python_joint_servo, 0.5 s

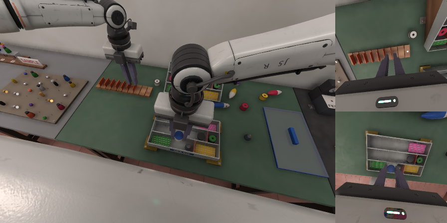R joints 104 9 -105 113 -82 73 -78, 319 17 81, 1 0 -100, -2 -100 0, 28. L joints 101 41 -113 83 100 -75 39, 531 263 61, 0 0 -100, 0 -100 0, 17. Torso joints 328. Base. Camera 138 15 484, 54 12 -84, 22 -98 0
right.servo_j([1.823, 0.151, -1.831, 1.964, -1.426, 1.278, -1.359])
right.gripper.move(0.028)
left.servo_j([1.764, 0.719, -1.974, 1.453, 1.752, -1.318, 0.678])
left.gripper.move(0.017)
torso.move(0.328)
base.move(0.000, 0.000, 0.000)

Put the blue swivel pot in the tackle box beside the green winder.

right.servo_j([1.807, 0.145, -1.845, 1.988, -1.446, 1.264, -1.338])
right.gripper.move(0.025)
